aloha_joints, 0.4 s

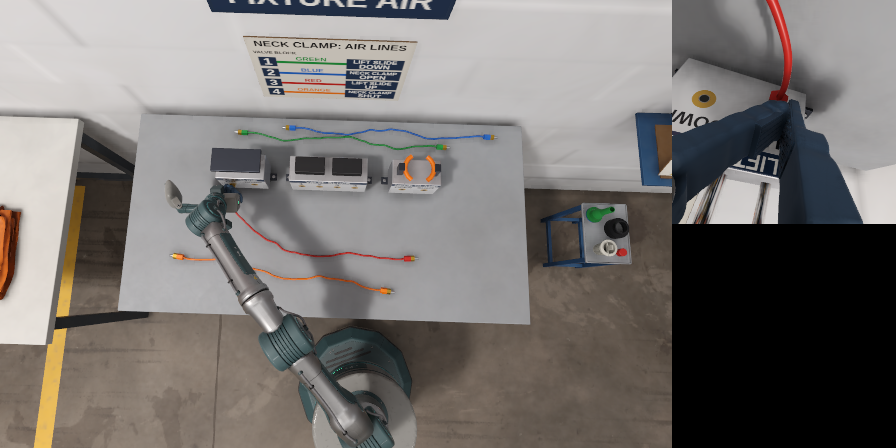R joints -16 53 46 -22 56 44, 854 160 61, 50 -17 -85, 34 94 1, 0. Torso joints 17. Base. Camera 440 -49 1310, 16 -6 -99, -33 -94 0
[-0.282, 0.927, 0.803, -0.378, 0.970, 0.773, 0.00, 0.017, 0.000, 0.000, 0.000]

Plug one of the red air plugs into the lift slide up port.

[-0.282, 0.931, 0.798, -0.383, 0.978, 0.770, 0.27, 0.017, 0.000, 0.000, 0.001]
